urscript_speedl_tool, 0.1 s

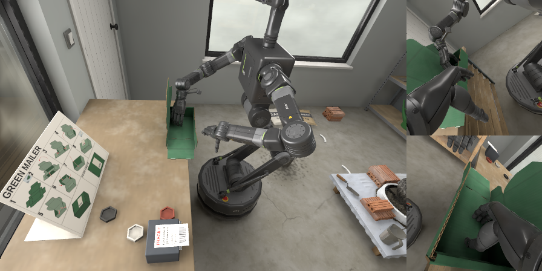R -65 807 1044, -1 100 -1, -10 -1 -99, 53, tips 15 13 124, 21 81 125, 4 80 125, -12 81 121, -27 83 109. L 117 754 818, -4 99 12, 28 13 -95, 96, tips 15 12 123, 21 -106 124, 4 -106 125, -13 -107 122, -28 -104 102. Base. Camera 1624, 6 66 75, 100 -9 0

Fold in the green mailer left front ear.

speedl(in_tool([0.000, 0.000, 0.000, 0.00, 0.00, 0.00]), a=5) # right
rq_move(155) # right
set_thumb([0.000, 0.000, 0.000]) # right
set_index([0.000, 0.000, 0.000]) # right
set_middle([0.000, 0.000, 0.000]) # right
set_ring([0.000, 0.000, 0.000]) # right
set_little([0.000, 0.000, 0.000]) # right
speedl(in_tool([0.000, 0.070, 0.167, 0.31, -0.06, -0.37]), a=5) # left
rq_move(0) # left
set_thumb([0.000, 0.000, 0.000]) # left
set_index([0.000, 0.000, 0.000]) # left
set_middle([0.000, 0.000, 0.000]) # left
set_ring([0.000, 0.000, 0.000]) # left
set_little([0.000, 0.000, 0.000]) # left
set_base([0.000, 0.000, 0.00])
